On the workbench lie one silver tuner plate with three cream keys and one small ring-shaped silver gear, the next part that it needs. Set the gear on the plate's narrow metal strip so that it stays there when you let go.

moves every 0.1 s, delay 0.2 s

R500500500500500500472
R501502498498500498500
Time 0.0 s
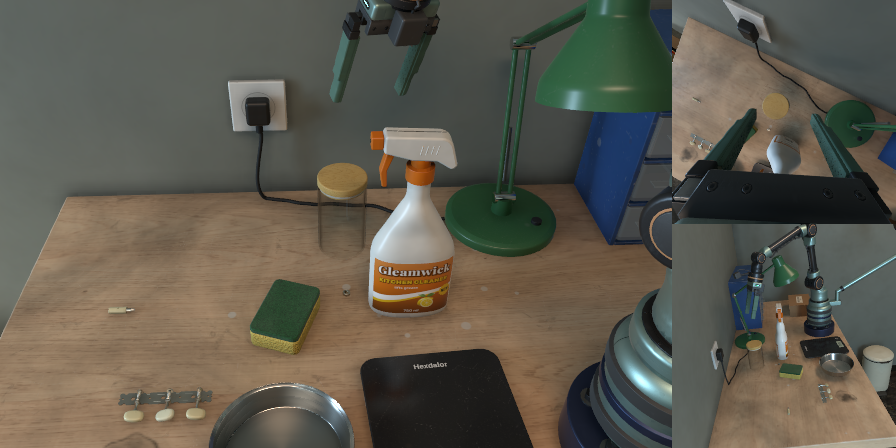C539 R509596430479594525592510539080

R503505495495499496460
R504511490492497493460
R504516486490496490482
R503521484488495489500
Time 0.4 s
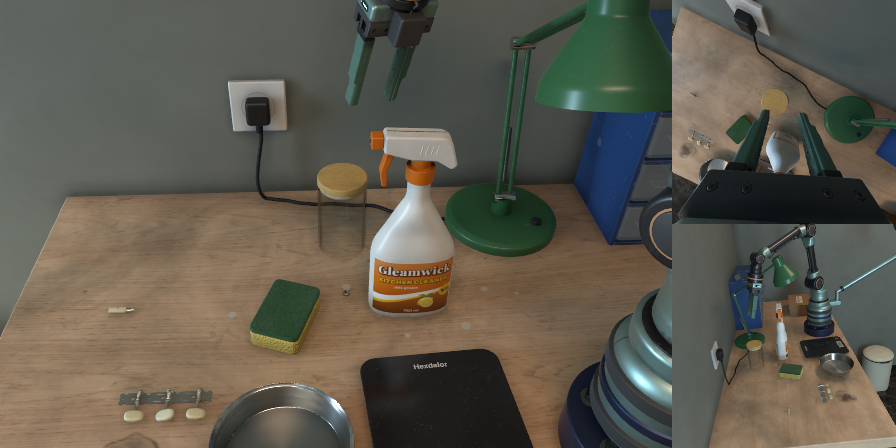C539 R510599427484597518591507540032

R501526483488494489500
R498531482489492489500
R495536481489491490500
R493540481490491491500
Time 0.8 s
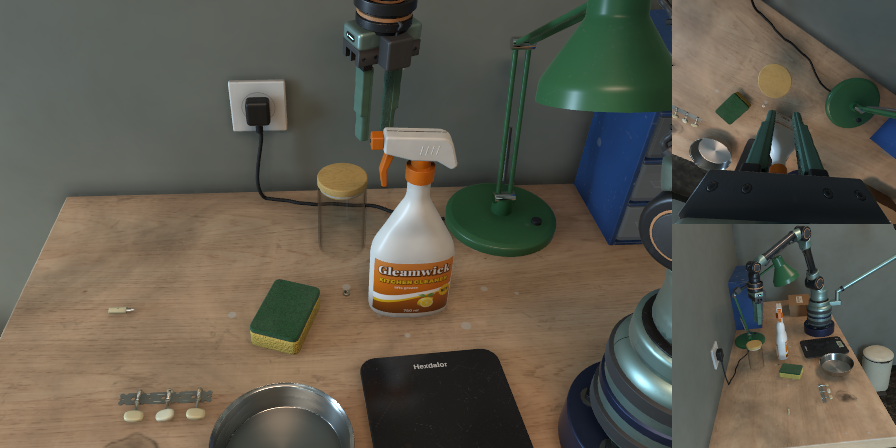C539 R510610420500600500588500548024

R491542482492490492500
R490543483494490494500
R490543484495491496500
R491540485497492497500
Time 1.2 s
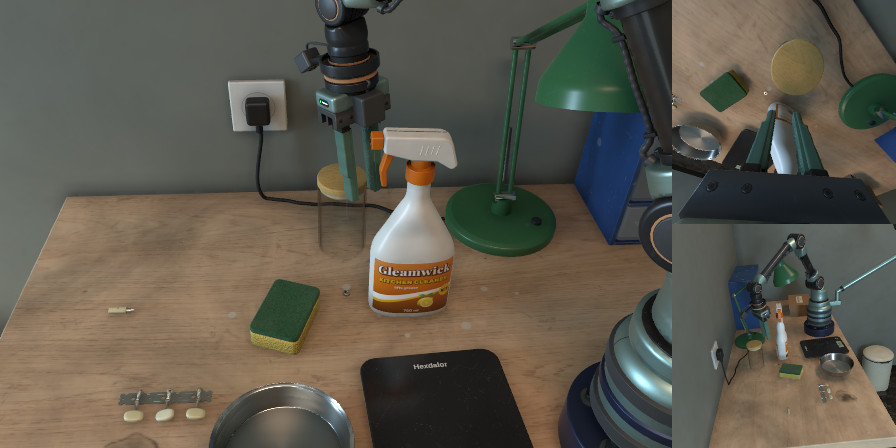C539 R506629412513598488579497561024

R493536486498493498500
R495530489498495499500
R496525491499496499500
R497520493500497500500
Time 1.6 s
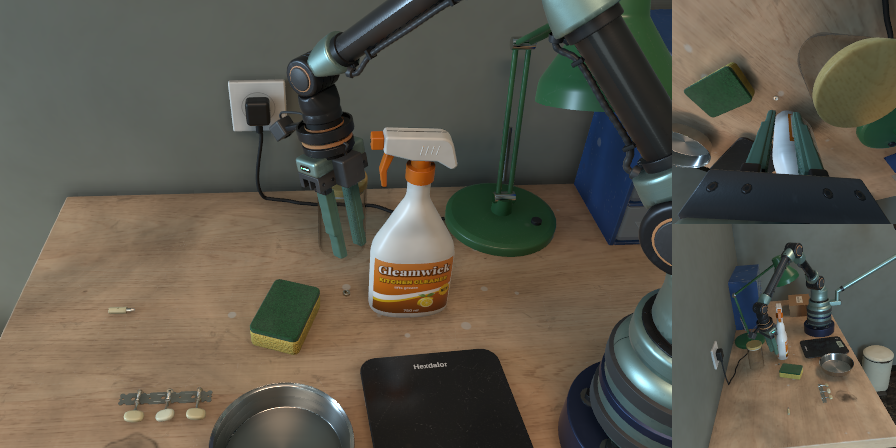C539 R503645405519597485572497569024

R498515495
R499508497
R500503499500500500500
hold
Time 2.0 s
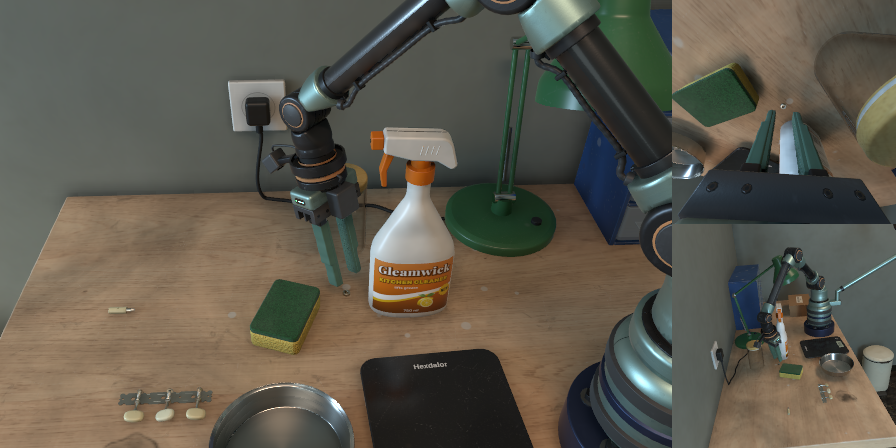C539 R502652402519597486570496571024

hold
hold
R501500500500500500495
R502503499
R503507498
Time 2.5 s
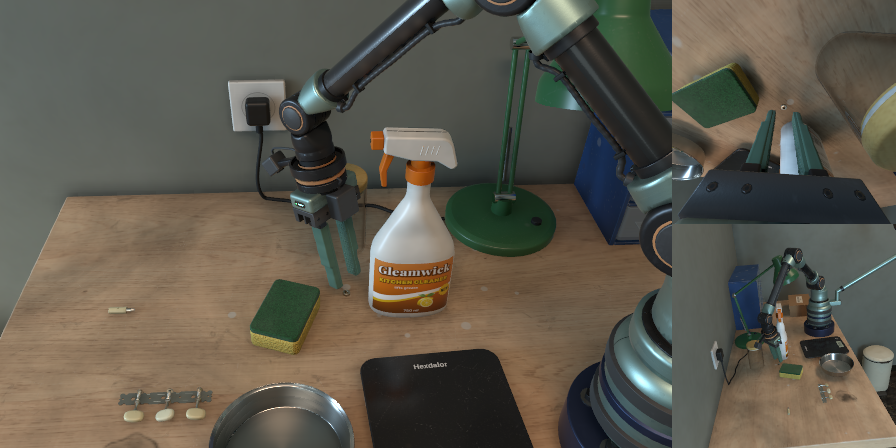C539 R502652402519597485570497571024

R503510498
R501511499
R500510499
R500507500
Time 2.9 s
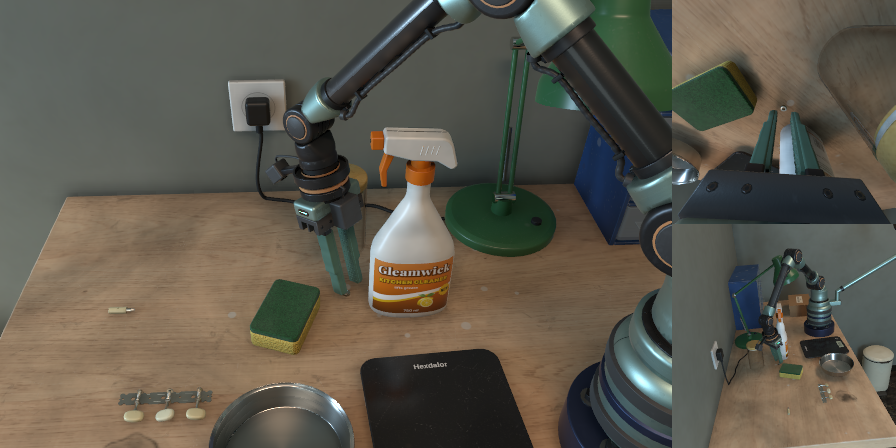C539 R503656402519597485570497571019

R500504500
R500502500
R500501500
R500500500500500500481
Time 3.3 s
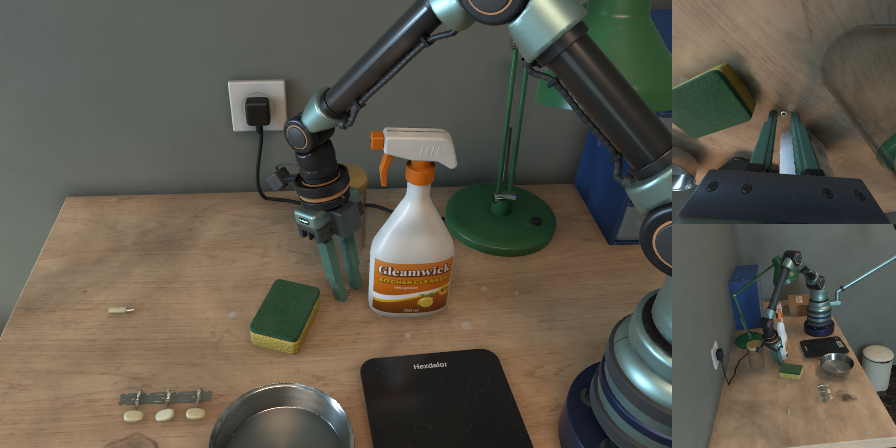C539 R503658402519597485570497571019

R500500500
hold
hold
hold
hold
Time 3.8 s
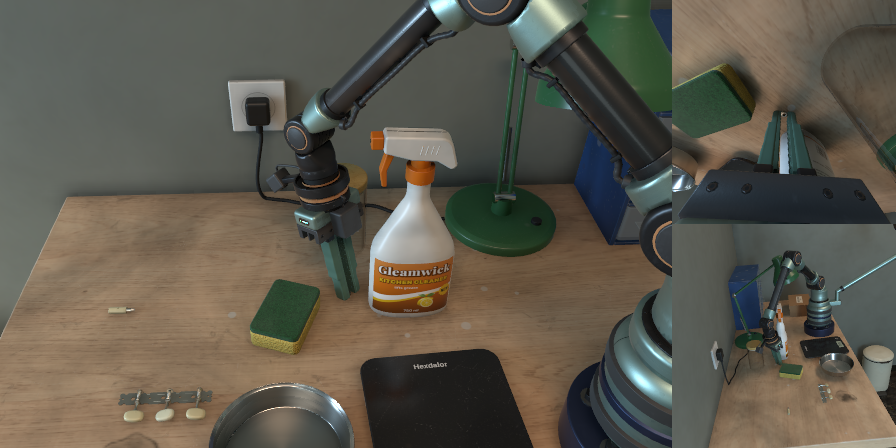C539 R503658402519597485570497571009

R500494500
R500486500
R498476500500499500500
R495469497500498500500
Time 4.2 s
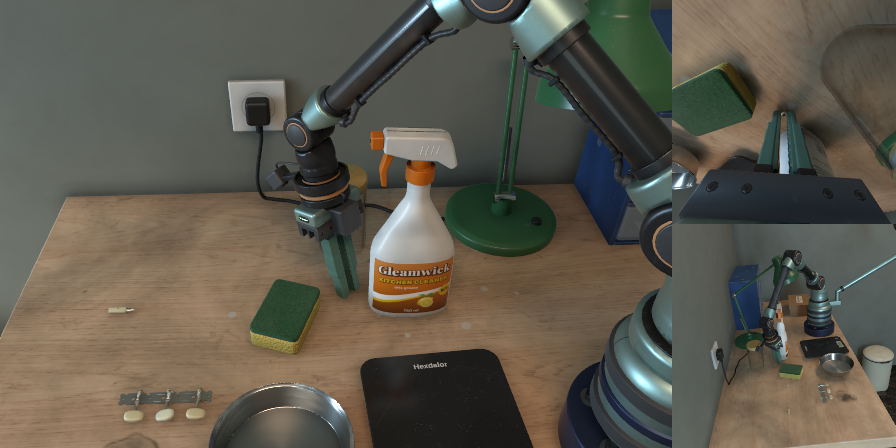C539 R503655402519597486570497571009

R485468488500494500500
R475471478500491500500
R467482471500488500500
R464494468500487500500
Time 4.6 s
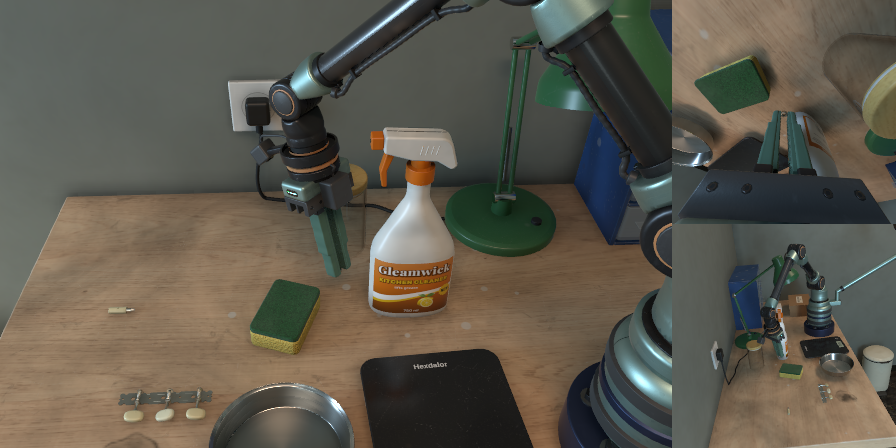C539 R496642396520597487564497577009

R463502468500487500500
R463506469500487500500
R462509468500488500500
R463511468500488500500
